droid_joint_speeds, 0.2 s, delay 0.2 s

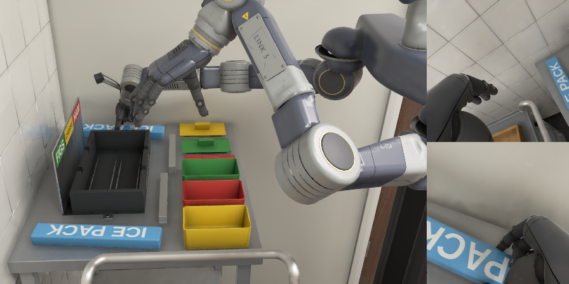R joints 41 78 -74 23 41 -69 99, 635 -596 35, 32 6 -95, -24 -96 -14, 27, tips 15 18 124, 15 77 125, 7 43 69, -10 40 61, -21 39 55. L joints 14 107 -53 75 63 -110 52, 536 48 389, 0 0 -100, -100 0 0, 96, tips 15 12 123, 21 -106 124, 4 -106 125, -13 -107 122, -28 -104 102. Torso joints 575. Base. Camera 623 802 754, -19 -85 -49, -98 20 2

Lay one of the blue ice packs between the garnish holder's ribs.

[0.68, 0.08, 0.10, 1.04, 0.13, -0.29, -0.41, 0.87, 0.000, 0.000, 0.000, 0.000, 0.000, 0.000, 0.000, 0.000, -0.009, 0.001, 0.004, -0.013, -0.002, 0.005, -0.006, 0.00, -0.01, 0.00, -0.01, 0.00, 0.01, -0.01, 0.00, 0.000, 0.000, 0.000, 0.000, 0.000, 0.000, 0.000, 0.000, 0.000, 0.000, 0.000, 0.000, 0.000, 0.000, 0.000, 0.001, 0.000, 0.000, 0.00]
